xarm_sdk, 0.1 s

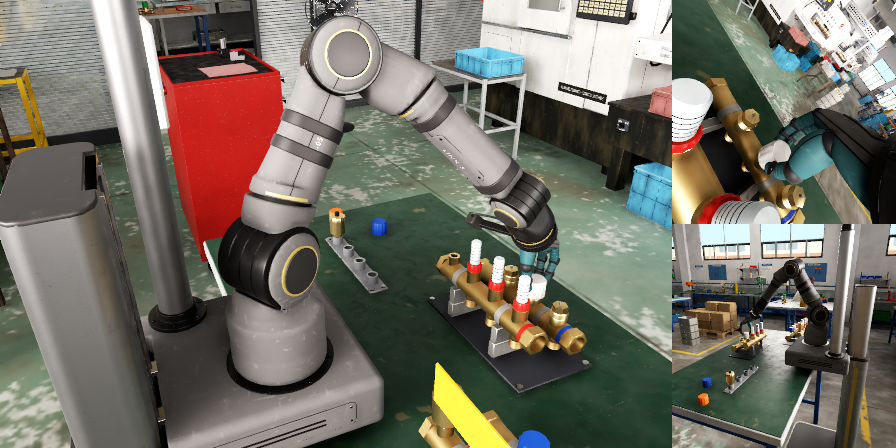R 502 3 104, 0 0 -100, 94 33 0, 27, tips 12 18 104, 20 57 105, 5 58 105. Base. Camera -75 -594 620, 32 83 -46, 93 -37 -4
arm.set_servo_cartesian([501.8, 3.2, 104.4, 180.0, -0.1, 109.1])
arm.set_gripper_position(284)
arm.move_thumb(12.4, 17.7, 104.1)
arm.move_index(19.9, 56.6, 105.4)
arm.move_middle(5.4, 58.0, 104.8)
base.move(0.0, 0.0, 0.0)

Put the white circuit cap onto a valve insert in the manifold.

arm.set_servo_cartesian([501.2, 2.7, 103.7, 180.4, 0.2, 85.0])
arm.set_gripper_position(129)
arm.move_thumb(14.7, 42.3, 97.1)
arm.move_index(18.4, 45.6, 102.3)
arm.move_middle(4.9, 46.7, 100.9)
base.move(0.3, 0.1, 0.0)
